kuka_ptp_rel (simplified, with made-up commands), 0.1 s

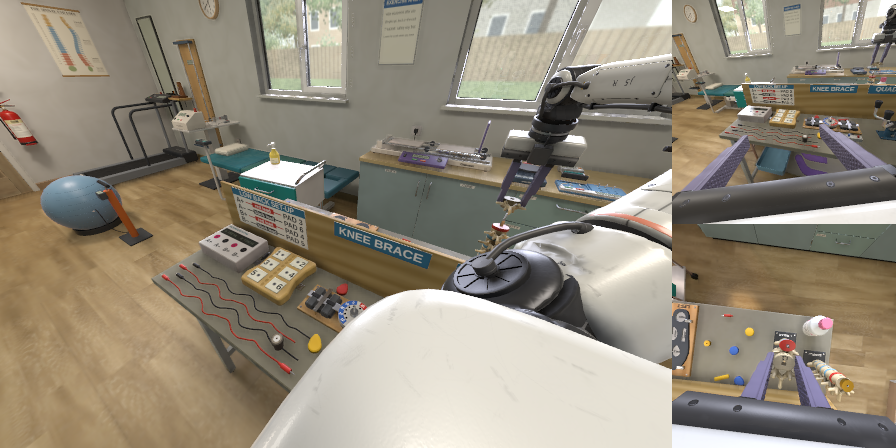R joints 48 144 -76 79 -61 76 30, 3 -758 322, 0 -18 -98, -100 2 0, 38. L joints 19 28 0 132 -95 81 -19, 403 69 322, 30 -89 -35, -94 -34 6, 128. Torso joints 388. Base. Head -58 34. Camera 117 -75 596, 44 -70 -56, -85 -53 0

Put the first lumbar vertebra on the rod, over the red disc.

R: PTP_REL {A1 0.44, A2 -0.06, A3 -0.64, A4 0.30, A5 -0.19, A6 -0.57, A7 -0.17}
R: GRIP(31.5)
